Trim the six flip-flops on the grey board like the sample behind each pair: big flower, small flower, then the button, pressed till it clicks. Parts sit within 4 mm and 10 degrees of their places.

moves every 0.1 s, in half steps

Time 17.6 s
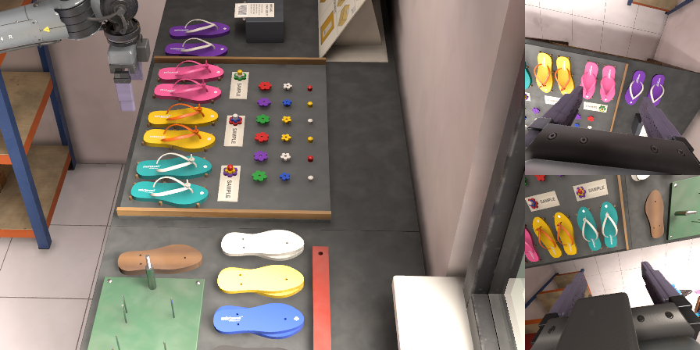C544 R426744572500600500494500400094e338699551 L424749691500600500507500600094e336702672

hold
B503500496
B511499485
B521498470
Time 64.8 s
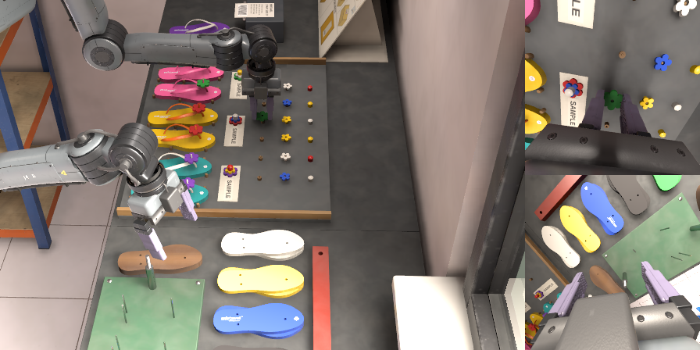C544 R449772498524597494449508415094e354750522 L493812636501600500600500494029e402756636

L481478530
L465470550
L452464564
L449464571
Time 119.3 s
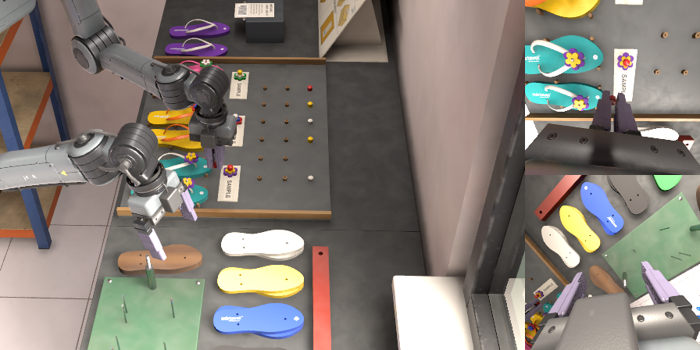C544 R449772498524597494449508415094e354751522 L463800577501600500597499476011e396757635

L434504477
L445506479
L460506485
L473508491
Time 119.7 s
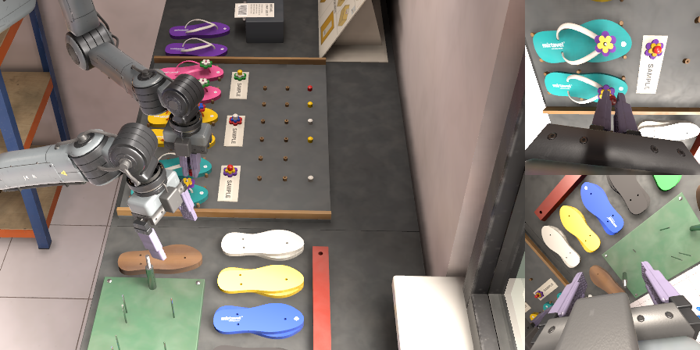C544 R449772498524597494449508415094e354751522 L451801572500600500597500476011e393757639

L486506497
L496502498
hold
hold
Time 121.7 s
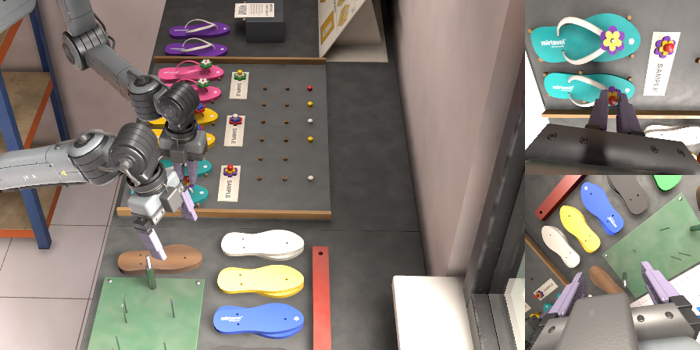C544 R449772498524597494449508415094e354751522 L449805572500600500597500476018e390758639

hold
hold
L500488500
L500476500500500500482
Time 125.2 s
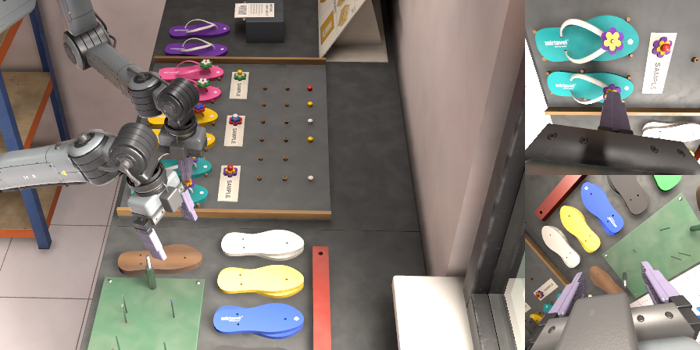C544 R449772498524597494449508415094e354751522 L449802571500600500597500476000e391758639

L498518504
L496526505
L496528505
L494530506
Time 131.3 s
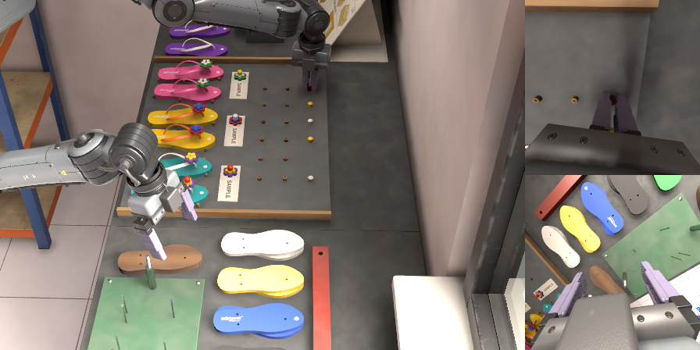C544 R449772498524597494449508415094e354750522 L526817669500600500597500476011e442735647

L499476498
L487474487
L473474474
L454466455
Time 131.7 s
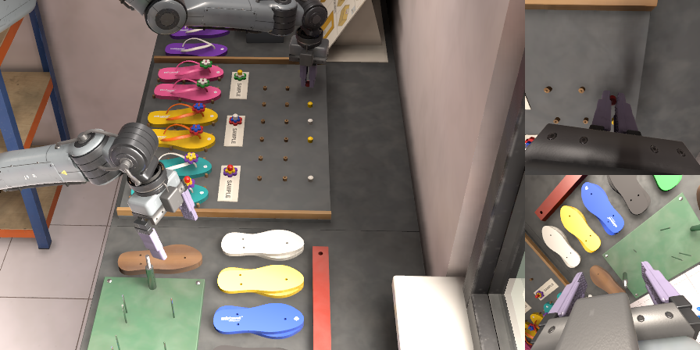C544 R449772498524597494449508415094e354750522 L523811666500600500597500476011e436740645

L440456440
L434458435
L434464435
L434476435
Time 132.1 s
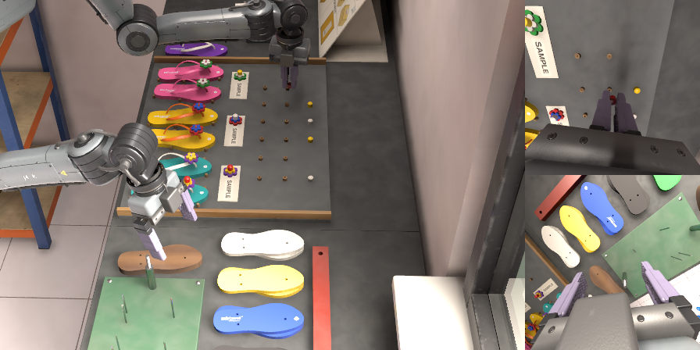C544 R449772498524597494449508415094e354750522 L509801652501600500597499476011e419750640

L434486435
L434496435
L435500436
L435500436
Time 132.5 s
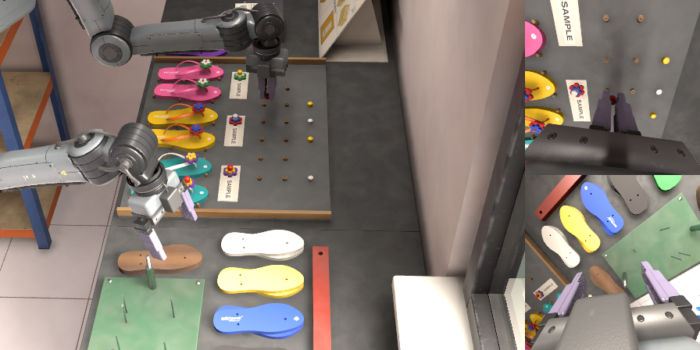C544 R449772498524597494449508415094e354750522 L495800638500600500597500476011e405755638

L435500436e446512507
L435502436
L436502438
L435500436
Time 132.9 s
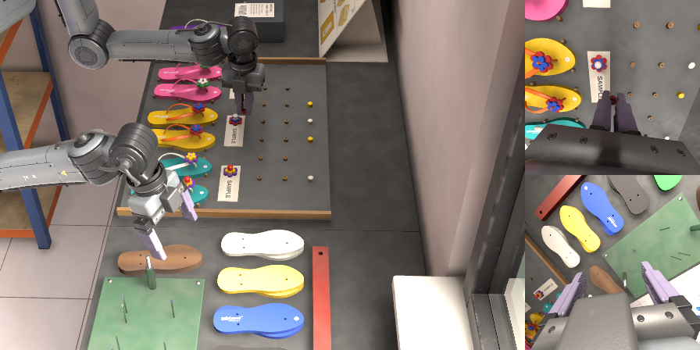C544 R449772498524597494449508415094e354751522 L482800625500600500597500476011e393757640

L435500436
L435500436
L437500435
L437502435
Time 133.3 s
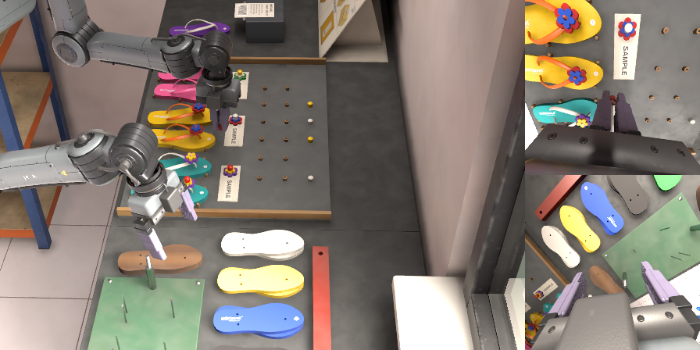C544 R449772498524597494449508415094e354751522 L466800609500600500597500476011e384758644

L436502438
L444502447
L454504455
L467506466
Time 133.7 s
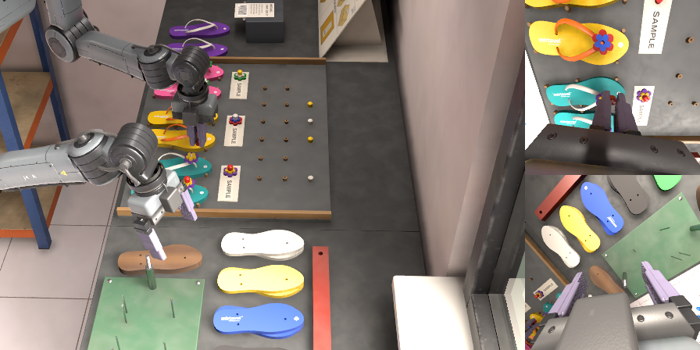C544 R449772498524597494449508415094e354751522 L453800596500600500597500476011e380757647

L479508478
L488506488
L495504496
hold
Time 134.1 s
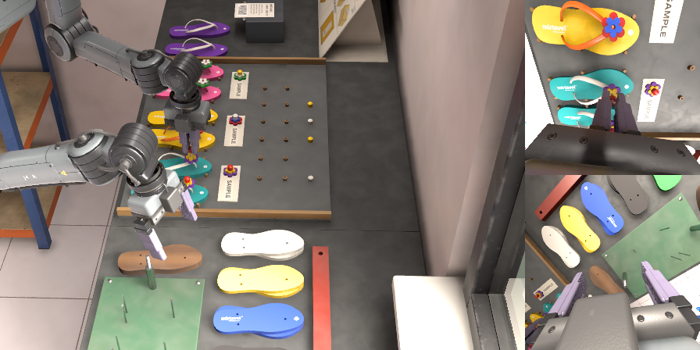C544 R449772498524597494449508415094e354751522 L450802593500600500597500476011e380757648

hold
hold
L500504500
L500510500
L500512500
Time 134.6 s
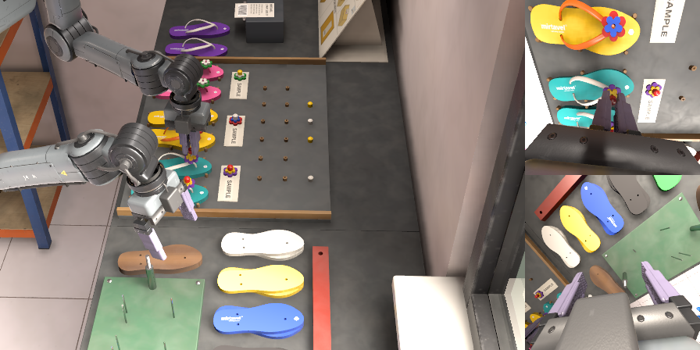C544 R449772498524597494449508415094e354751522 L450803593500600500597500476011e379757647

L500512500
L500510500
L500508500
hold
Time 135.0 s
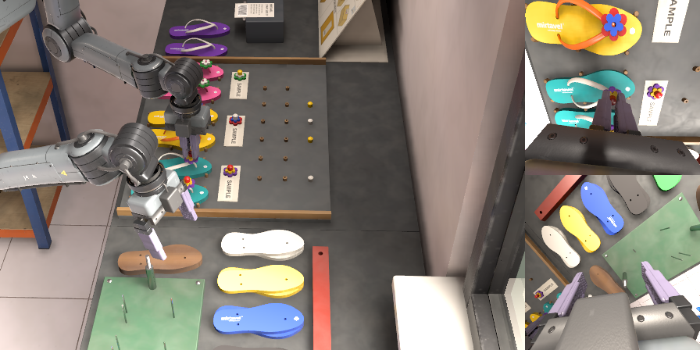C544 R449772498524597494449508415094e354751522 L450805593500600500597500476011e379757647

hold
L500502500500500500510
L500502500500500500509
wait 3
L500500500
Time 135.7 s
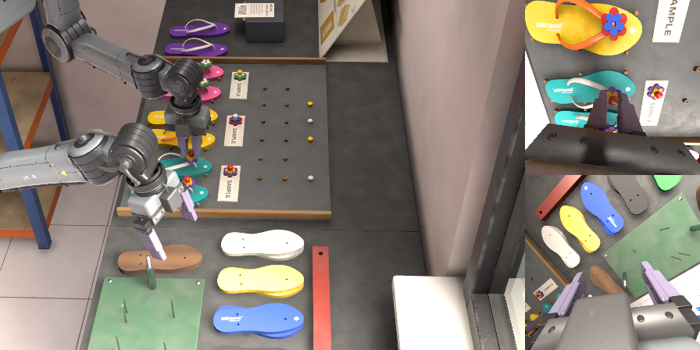C544 R449772498524597494449508415094e354751522 L450805593500600500597500476020e379757647

hold
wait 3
L500486500e512498509
L500474500e517498513
L503482501e509500506
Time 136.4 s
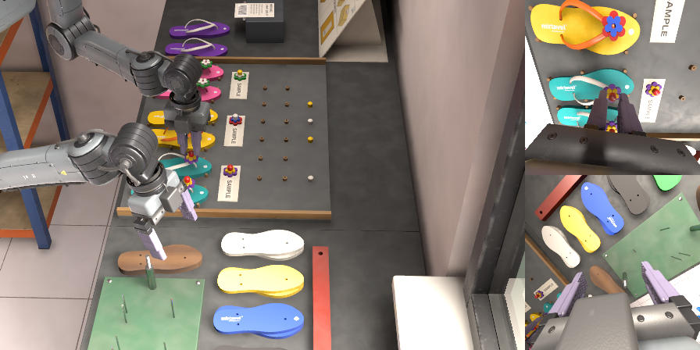C544 R449772498524597494449508415094e354750522 L450802593500600500597500476020e381757648

Le502500499
hold
hold
L500500500500500500480
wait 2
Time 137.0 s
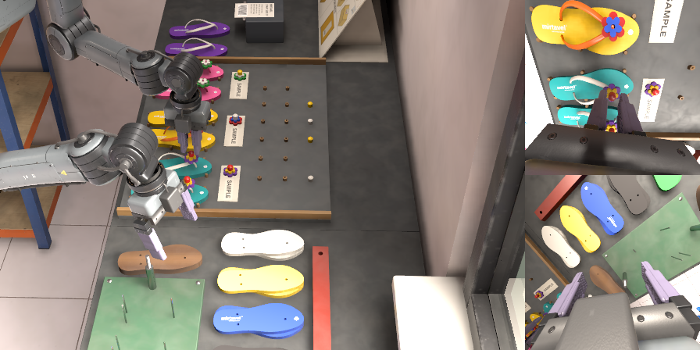C544 R449772498524597494449508415094e354750522 L450802593500600500597500476020e381757648

hold
hold
hold
hold
hold
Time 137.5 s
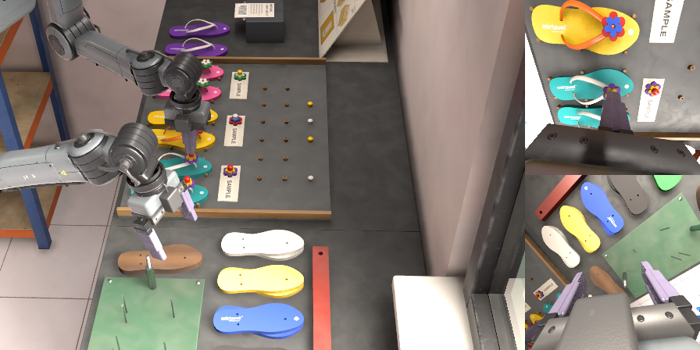C544 R449772498524597494449508415094e354750522 L450802593500600500597500476000e381757648

L498510501
L498518501
L497518502
L495526503
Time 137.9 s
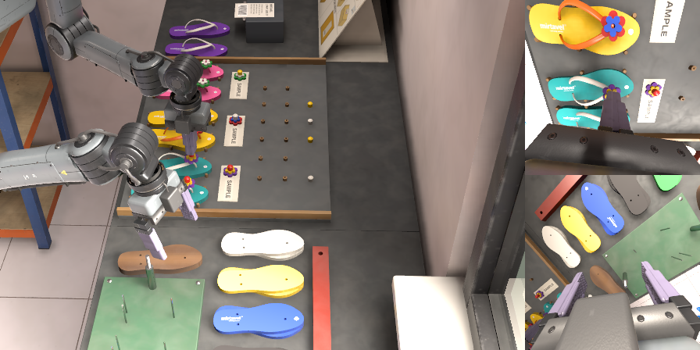C544 R450772498524597494449508415094e354750522 L450803593500600499597500476000e380756648

L495528503
L495530503
L493532504
L493532504503500501500
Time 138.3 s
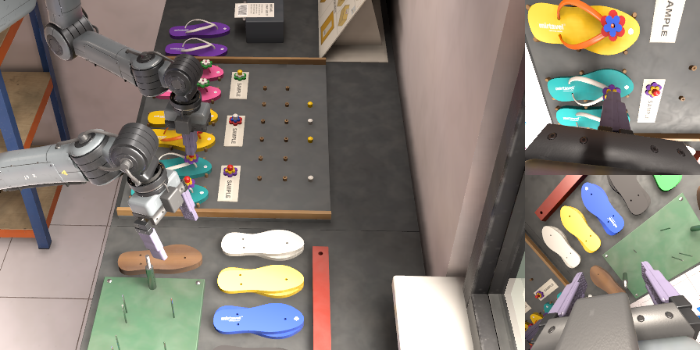C544 R450772498524597494449508415094e354750522 L450803593500600499597499476000e379756648

hold
hold
L497518502
L498504501
